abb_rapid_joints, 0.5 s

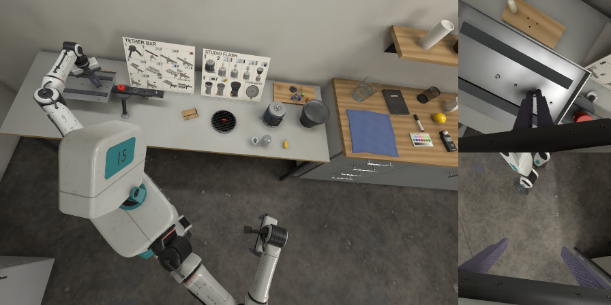R joints 122 89 -102 117 -80 108 -86, 330 -430 253, 0 0 -100, 90 43 0, 128. L joints 37 95 -47 51 99 -85 -143, 261 771 141, 0 0 -100, 98 -18 0, 9. Torso joints 383. Base. Camera 168 -245 1218, 33 17 -93, 71 -69 12
T_ROB_R: MoveAbsJ [121.9,89.5,-101.5,117.1,-80.2,107.9,-86.3], vmax, fine, tool0;
T_ROB_R: g_MoveTo 128.0;
T_ROB_L: MoveAbsJ [37.1,94.6,-47.1,50.5,99.0,-84.5,-143.4], vmax, fine, tool0;
T_ROB_L: g_MoveTo 8.7;
Set_torso [383.4];
Set_base [0.0,0.0,0.0];

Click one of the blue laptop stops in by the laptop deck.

T_ROB_L: MoveAbsJ [37.2,94.3,-46.7,50.5,98.5,-84.8,-143.1], vmax, fine, tool0;
T_ROB_L: g_MoveTo 18.7;
